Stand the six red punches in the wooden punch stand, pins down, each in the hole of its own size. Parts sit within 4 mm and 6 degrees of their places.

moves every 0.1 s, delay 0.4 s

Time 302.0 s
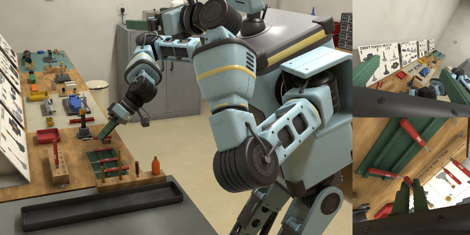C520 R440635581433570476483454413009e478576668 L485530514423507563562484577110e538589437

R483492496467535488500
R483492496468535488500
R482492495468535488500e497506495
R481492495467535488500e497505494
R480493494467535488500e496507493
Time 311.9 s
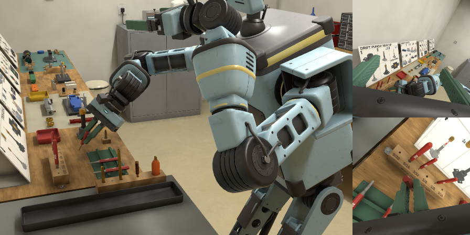C520 R431627555434570475427447543009e469591645 L485530514423507563562484577110e538589437

R471504484491510497500e499502481
R478509492497503500500
R488511496
R495509499
hold
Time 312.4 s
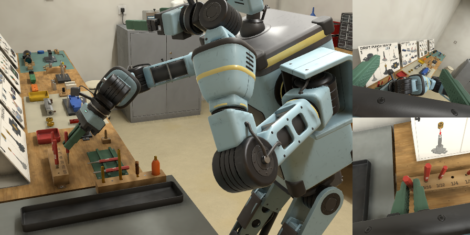C520 R421624539434571475463498593009e467600628 L485530514423507563562484577110e538589437

R500500500500500500500
hold
hold
R501501501
R503502501
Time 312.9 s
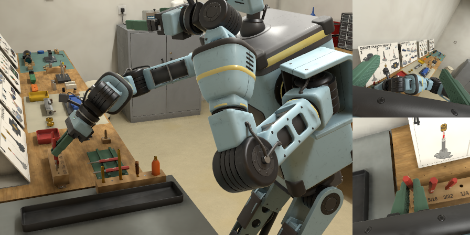C520 R415628536433570475466501594009e467601625 L485530514423507563562484577110e538590437

R504504502
R501504501
R498504500
R498505499
R499506499
R499507500
R499507500
